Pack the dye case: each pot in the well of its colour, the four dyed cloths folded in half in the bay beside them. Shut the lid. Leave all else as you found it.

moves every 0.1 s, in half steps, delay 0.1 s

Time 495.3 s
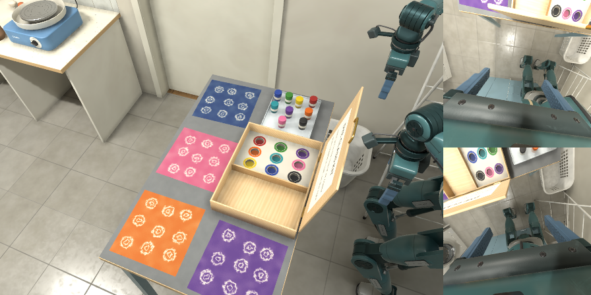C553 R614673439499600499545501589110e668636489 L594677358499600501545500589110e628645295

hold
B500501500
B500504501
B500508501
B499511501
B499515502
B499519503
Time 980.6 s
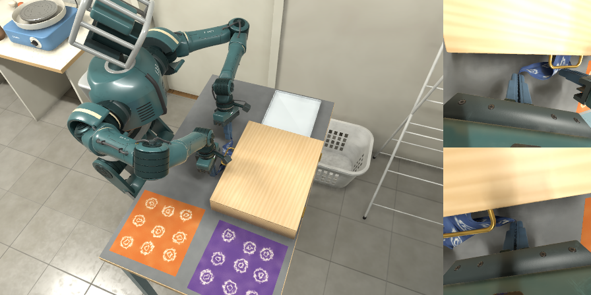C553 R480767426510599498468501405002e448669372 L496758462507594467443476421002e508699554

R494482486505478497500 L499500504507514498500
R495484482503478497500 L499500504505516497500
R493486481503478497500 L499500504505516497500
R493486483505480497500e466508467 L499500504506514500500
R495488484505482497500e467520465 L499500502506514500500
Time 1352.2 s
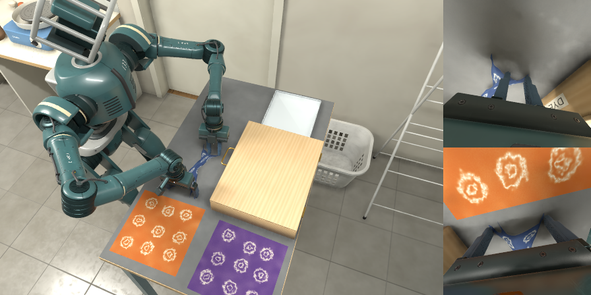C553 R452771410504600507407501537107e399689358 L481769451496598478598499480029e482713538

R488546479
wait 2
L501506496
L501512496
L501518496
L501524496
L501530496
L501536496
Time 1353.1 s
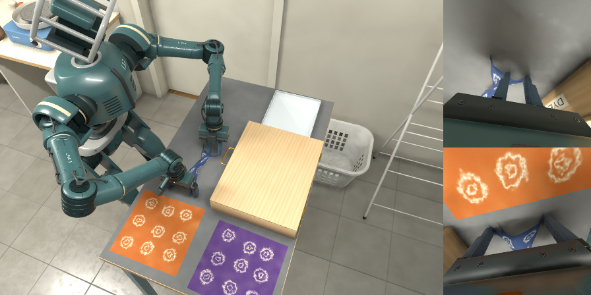C553 R452771410504600507407501537107e400689358 L481769451497597478598499480029e482713538

L501540496
L501544496
hold
L501546496
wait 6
L501546498501500503500
L503548499501502503500
L502548501
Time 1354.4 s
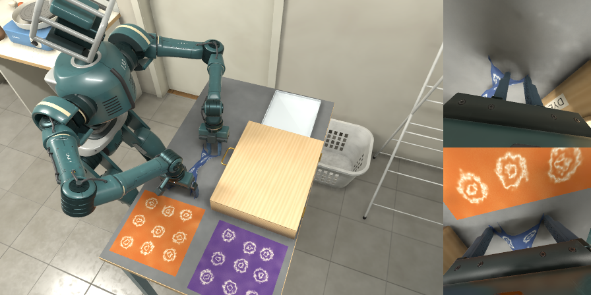C553 R452771410504600507407501537107e400689358 L481769451497597478598499480029e482713538

L501548504501504503500
L500548506503506503500
L501550511504508501504
L500550515506508502500
L500550519508508502506
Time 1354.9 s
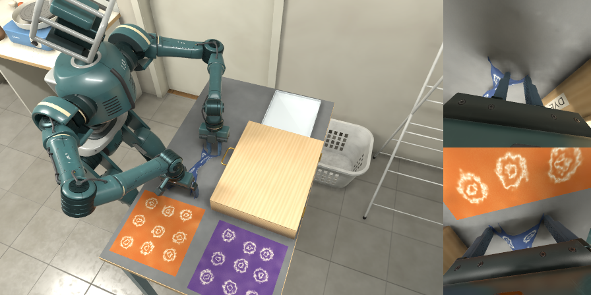C553 R452771410504600507407501537108e400689358 L481769451496597476597498476031e482713540

L499552523508508502500
L499552525508506500506
L499554529510506501500
L499554531512506502505
L498554533513506500500
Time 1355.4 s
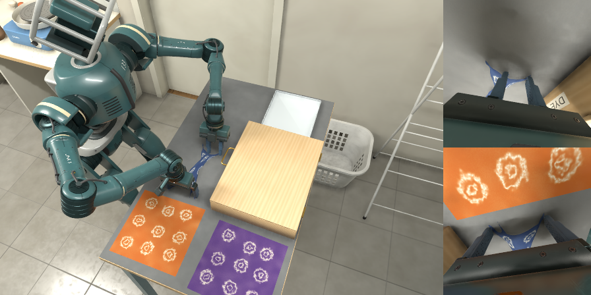C553 R452771410504600507407501537108e400689358 L481769452494597474596498471038e481713541

L498556533513506500505
R488546479 L498556533515506500500
L498556533515506500506
L499556535
L499556535513504500505
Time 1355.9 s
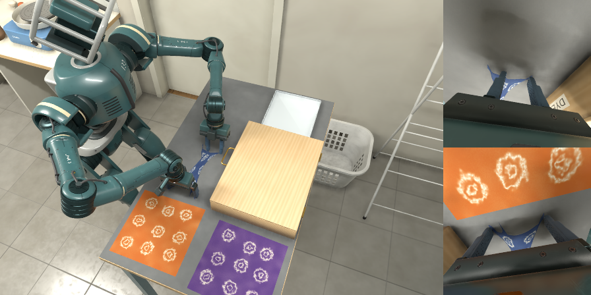C553 R452771410504600507407501537108e400689358 L481769455494597476594498467046e481713543

L499556535515504500500
L498556533515504500506
L500556534513504498500
L501556532513504500505
L501556532
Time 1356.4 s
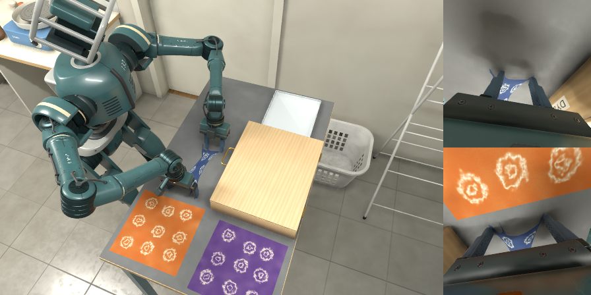C553 R452771410504600508407501537108e400689358 L481769457493597477593498464053e481713545

L499556529513502498503
L499556529
hold
L500554527513502500500
L500556527
hold
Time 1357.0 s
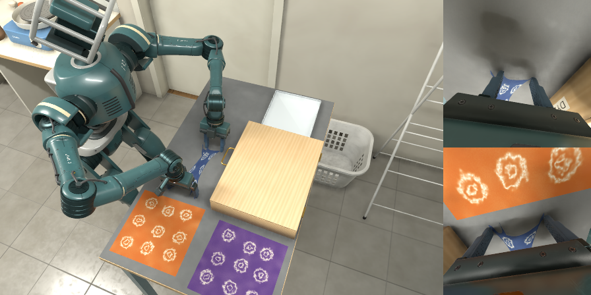C553 R452771410504600508407501537108e400689358 L481769458493597478593498463055e481712545

R488546479
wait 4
L500554527514502502500
L500556527513502504500
hold
hold
hold
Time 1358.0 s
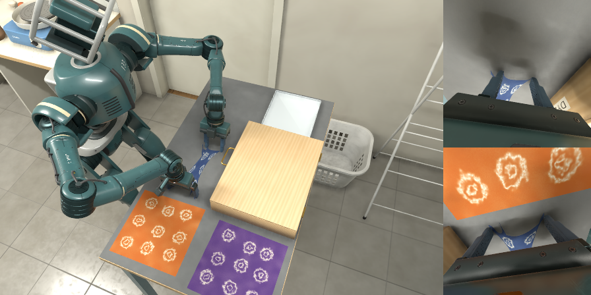C553 R452771410504600508407501537108e400689358 L480769458492597478593499462056e481713545

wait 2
L500556527516500501500
L500556527521500500500
L500556527523500501500
hold
L497556529516498503503
L497556530513498504500
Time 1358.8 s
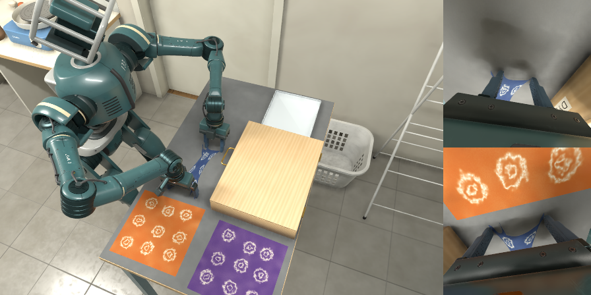C553 R452771410504600508407501537108e400689358 L480769458494598483592499462056e482712542

L496556532513498504505
L494556534
L494556532513498504507
L492556531516500503500
L494556532516498503507
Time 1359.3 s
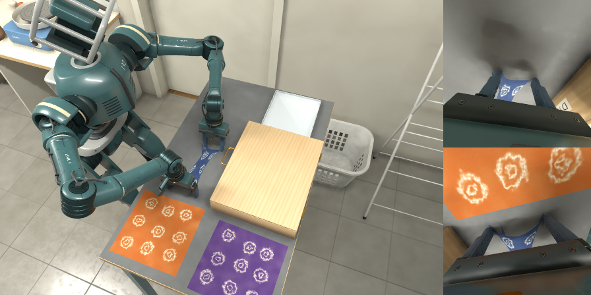C553 R452771410504600508407501537108e400689358 L480769459494598483593499462063e482712543

L492556531516498503500
L494556532516498503506
L492556533
L492554531516498503507
L492556531516498503500
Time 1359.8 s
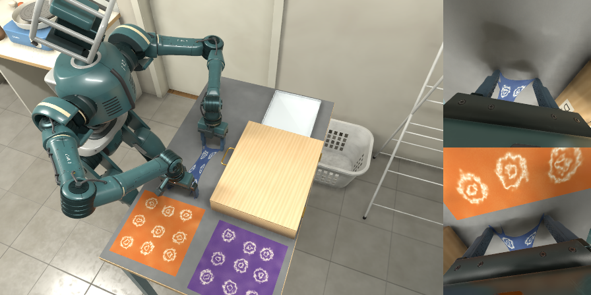C553 R452771410504600508407501537108e400689358 L479770460496599486593499462070e482711543

L492556531516498503507
L492554531516498503500
L494554532516498503506
hold
L495556530513496504505
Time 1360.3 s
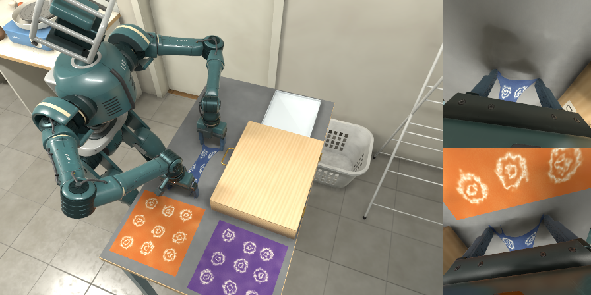C553 R452771410504600508407501537108e400689358 L478770461497599489592499462080e482711542

hold
L495554530513496504505
hold
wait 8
L496556528511498505500
hold
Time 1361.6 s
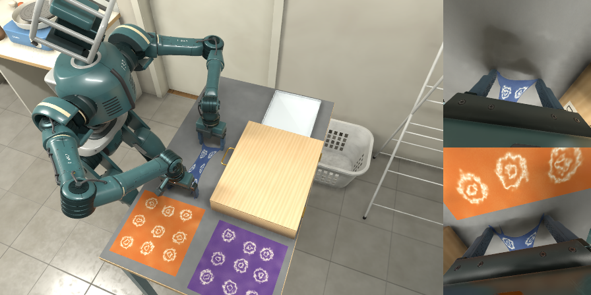C553 R452771410504600508407501537108e400689358 L478770462497599490593499462083e482711542

L496554528510498507500
hold
L493554529
hold
L491556531515498507505
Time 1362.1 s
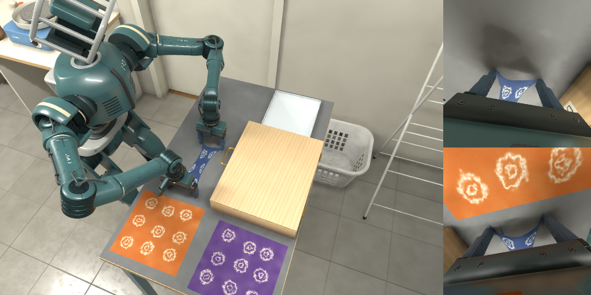C553 R452771410504600508407501537108e400689358 L478770462497599488592499462084e482711543

L489554530
L489554530515498505507
L489556530
L489556530515498507507
L486554531
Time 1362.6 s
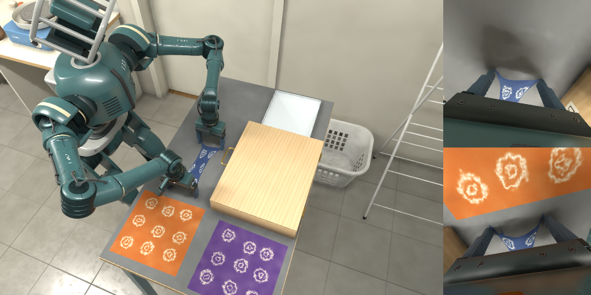C553 R452771410504600508407501537108e400689358 L477770462497599490592499461088e482711543

L489554530513498506507
L487554529
L489554530515498507507
L487554529
L489554528513496506505
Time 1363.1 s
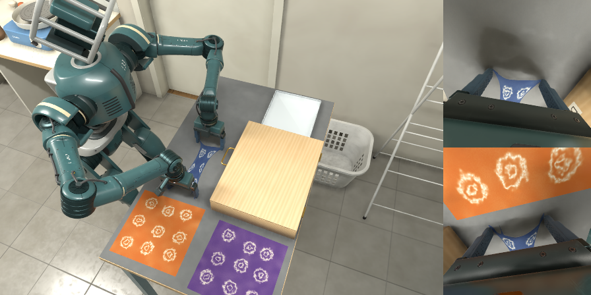C553 R452771410504600508407501537108e400689358 L476770463497600491592499460100e482711543

L489554528513496506500
L489554528515496507506
hold
L495552524
hold
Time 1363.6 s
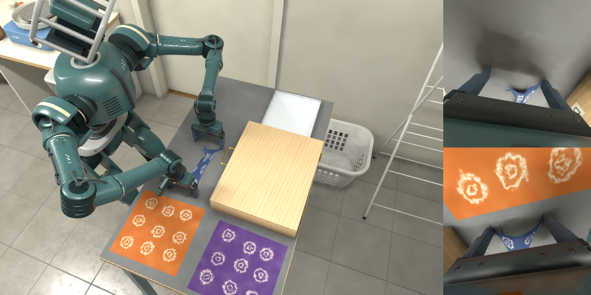C553 R452771410504600508407501537108e400689358 L475770464499600492592498460106e482711543

hold
L495550524
hold
hold
L495552522
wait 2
R488544479 L495548522510496509500
R489540480498502508500 L495544522508496509500
R489538482498502508497 L494542519
R490538484
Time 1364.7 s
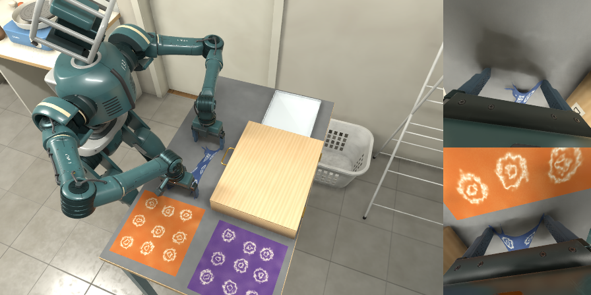C553 R452771410504600508407501537108e399689358 L475770464499600492592498460106e482711543

R493536487 L493540515
R496536492 L492540512
R497536495500502506495 L491538510508496509500
R498534499 L487538507
R499534502502500507496 L487538502505494510497
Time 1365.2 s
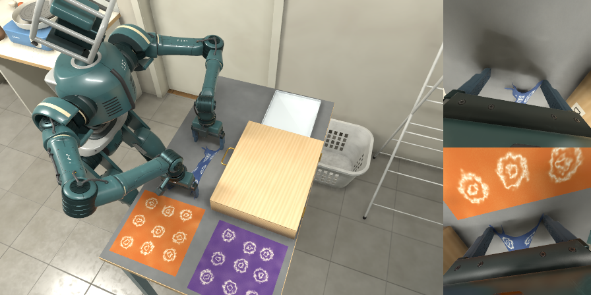C553 R452771410504600507407501538104e400689358 L475770464499600493592498460106e482711543

R502534507503500505500 L485538500503494509500
R501534511505500504496 L484538497
R503532516 L483536493501494511500
R503532516507498504496 L482536490
R503532516 L481536488498496512500
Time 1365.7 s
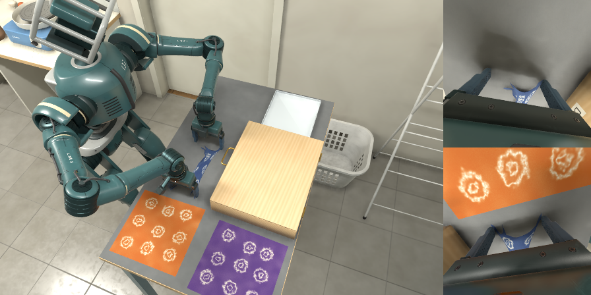C553 R453771411503600506408501539098e402689359 L475770464500600494592498461105e482711542

R502532515508496502497 L481534488
R503532518 L479534485
R502532515508498502497
R500530513 L481532488496500513500
L481532488496500513497
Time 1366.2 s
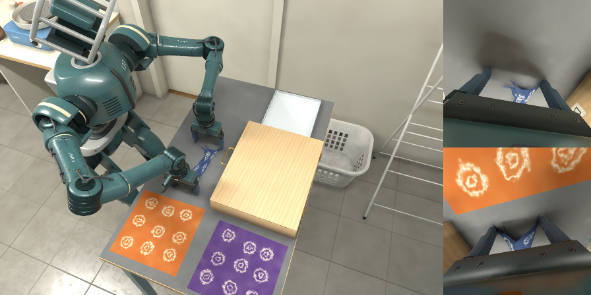C553 R454771412504600506408501538091e403689360 L474770463500600495593498463104e482711541

R499532510 L482534490
hold
hold
R499530510
L483532493
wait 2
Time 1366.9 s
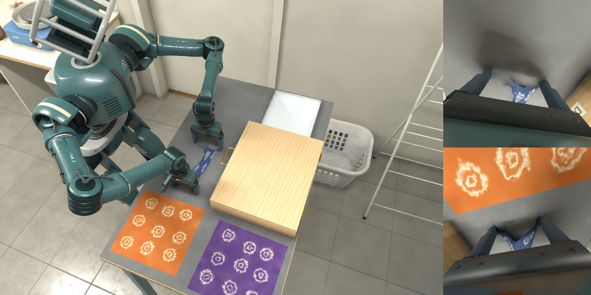C553 R454771412504600506408501539091e403689360 L474770463499600494593498463103e482711541

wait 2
R498532508
L487532496
R495532503 L488532498
R494532500507498504500 L491532501
R494532498 L492532504
R492530498
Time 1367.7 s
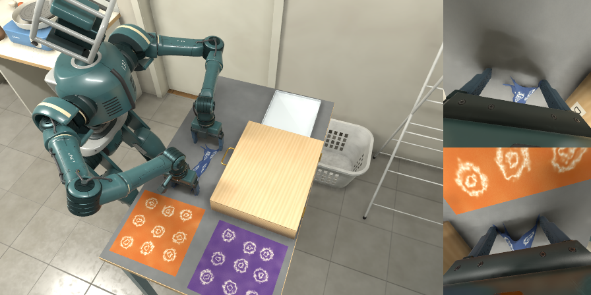C553 R454771412504600507408501538091e402689359 L474770463499600492593498463103e482711542

R492528498 L494530505
R492524498 L494524505
R492514498 L494516505
R492504498503498505500 L492506504
R492492498 L492494504
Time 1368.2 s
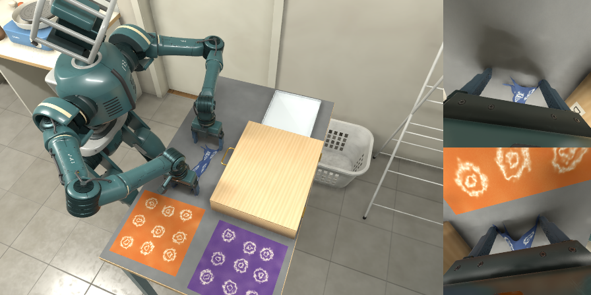C553 R454771412504600509407501538090e402689359 L474770463498600491593498463102e482711543

R496482499 L495484503
R500476500 L500478500
R500480500 L500482500
R500490500 L500490500
hold
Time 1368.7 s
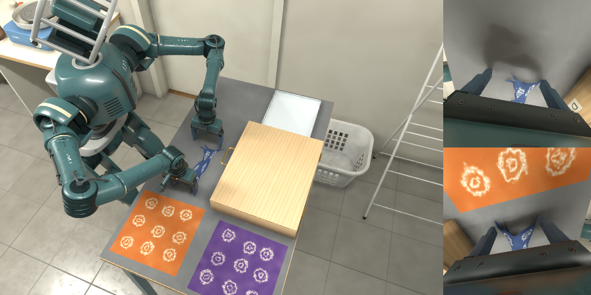C553 R453766412502600509407499537090e400687358 L473766463494600493593503463101e482709543

hold
R503500499500500500460 L501500498500498500473
R505500497503500499460 L501500496498498499500
R509502497503498499460 L504502493496494499500
R512504495503498497460 L505504491496492499500
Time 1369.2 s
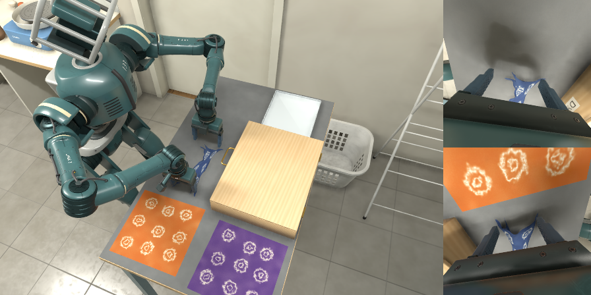C553 R454765412503599510407499537075e400687358 L474765463494600492593502463091e482709543

R516502495505498497460 L506502487496490501500
R519502491506498495460 L507502485494488500500
R521502492506496495465 L509502486494486498500
R519502491506496495500 L509504486494486498500
R519504493505498497500 L506504487494488498500
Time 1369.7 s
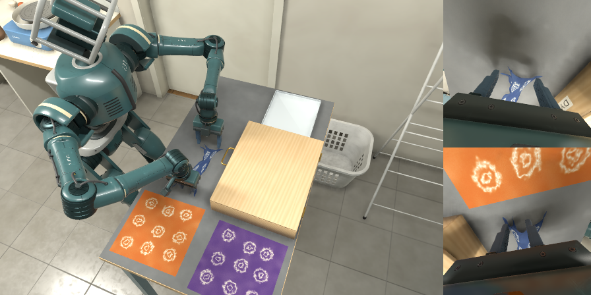C553 R458765410505599515406500535030e399689358 L476765460496599487596500473074e482710542

R516506495505498497500 L505506489496490499500
R511508497 L504508493
R505510497 L501508496
L500508500
R500504500
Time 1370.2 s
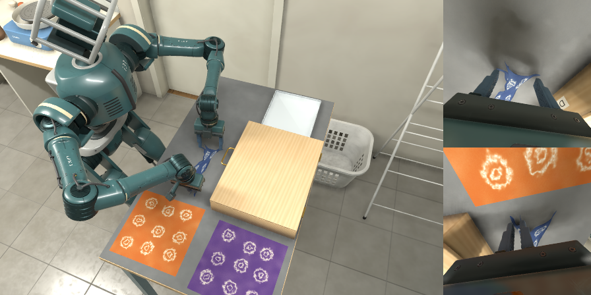C553 R462767409507598518406500533013e400691358 L477766457498599484598499480074e482711542

hold
hold
R500502500
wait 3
L499500502
L499498504
L499498504
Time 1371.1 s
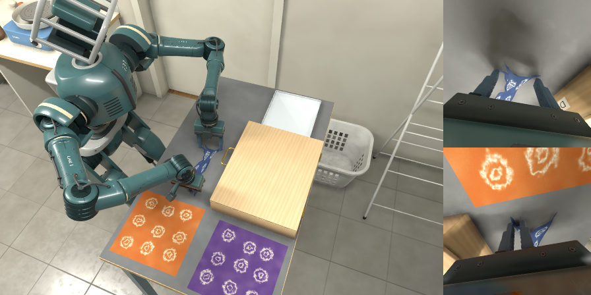C553 R462767409507598518406500533013e400691358 L477767457498599484598499480074e482711542

L499498502
hold
hold
R500504500 L501504498498498499500
R500506500 L502506494
R500510500 L501510496499496502500
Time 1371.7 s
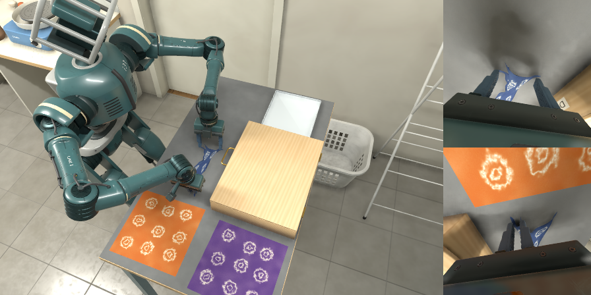C553 R462768409507598518406501533013e400691358 L477767458498599483598499480074e482711542

R500510500 L499512497
R500508500 L498512499500498500500
R500506500 L500508500
hold
hold
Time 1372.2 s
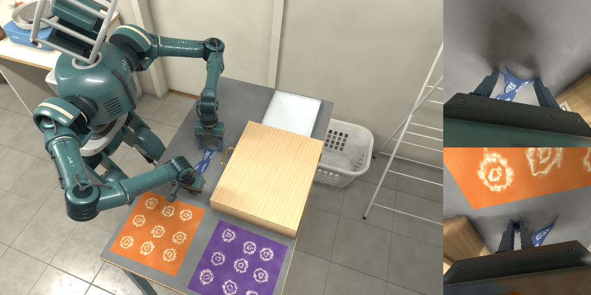C553 R462770409507598518406500533013e400692358 L477769457498599483598499483074e482713542

hold
R500502500 L500504500
R500508500 L500510500
R500514500 L499514502
R500516500 L499520502
R500522500 L499526502
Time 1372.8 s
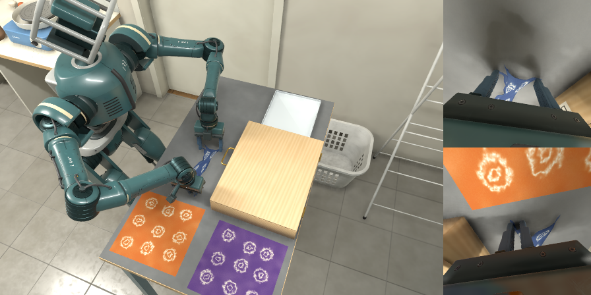C553 R462770409507598518406501533013e400692358 L477770457499598482598498483074e481713542

R500528500 L499532502
R500534500 L499538502
R500538500 L499540502
R500540500 L499542502
R500542500 L499544502
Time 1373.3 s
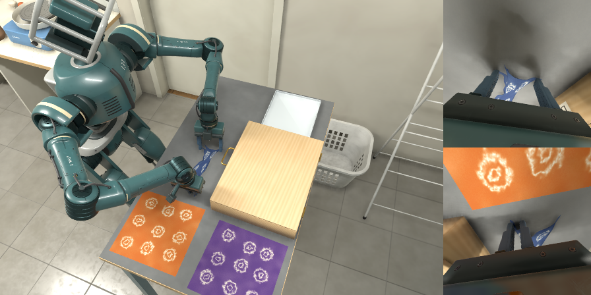C553 R462770409508598517406502533013e401693358 L477770457499598482598498483074e481713542

hold
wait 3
R500542500503500503500
R498544499
R497544501503500503500
hold
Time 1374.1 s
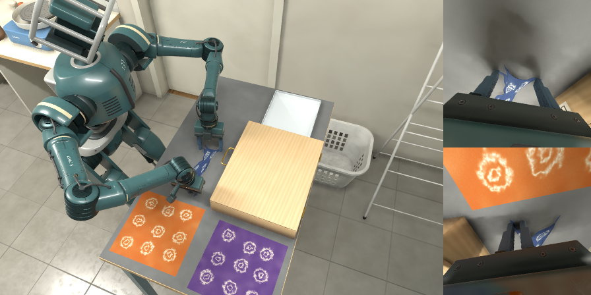C553 R462770409508598518406501533013e401693358 L477770457499598482598498483074e481713542

R496544501503500503504 L499546502
R493544502
R491544503503502505507
R488546505
R484546505502500507509
R481546507
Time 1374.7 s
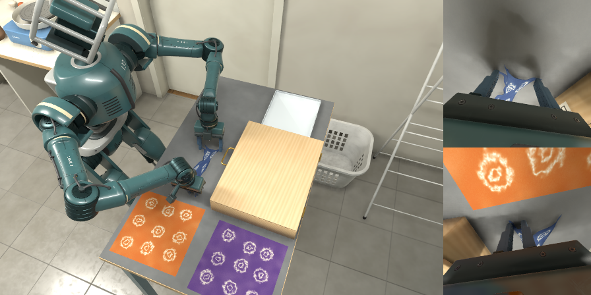C553 R463770409509598518406502534018e400693358 L477770457499598482598498483074e481713542

R477548507502500507508
R475548507
R472550508501500509510 L499544502
R470550508
R470552508501500509509
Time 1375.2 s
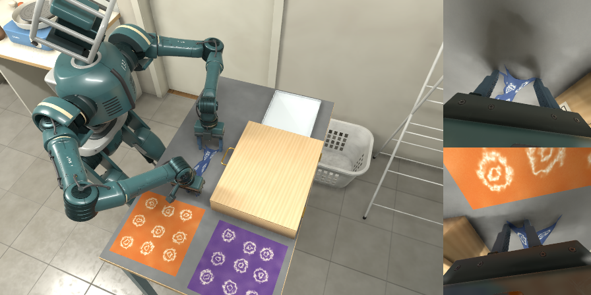C553 R462770409510598518406503534032e400693358 L477770457499598482598498483074e481713542

R470552508500500508500
R469552507500500508510
hold
R471552506501500509509
hold
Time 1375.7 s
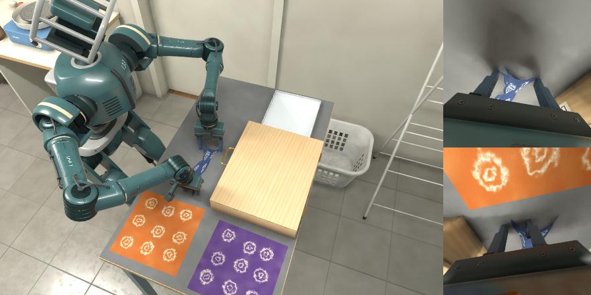C553 R461770410509598517406503534041e400693357 L477770457499598482598498483074e481713542

R474550504500500508507
R474550504
hold
R476552503
hold
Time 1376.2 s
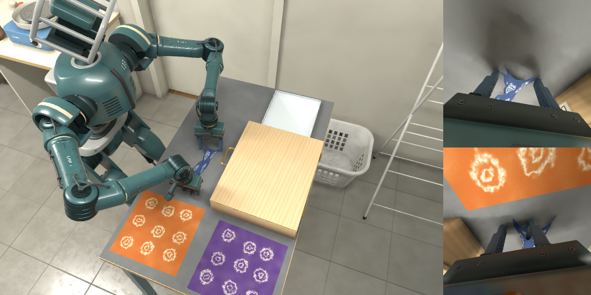C553 R460770410508598517406502534048e400693358 L477770457499598482598498483074e481713542

hold
hold
R476550503
hold
hold
R479552502
hold
hold
R479550502
hold
hold
hold
R479552502
hold
hold
R479550502
hold
hold
R479552502
hold
hold
R479550502
hold
hold
R479552502
hold
hold
R479550502
hold
R479552502
hold
hold
R479550502
hold
R479552502
hold
hold
hold
R479550502
hold
hold
R479552502
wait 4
R479550502
hold
R479552502501500504500
hold
hold
hold
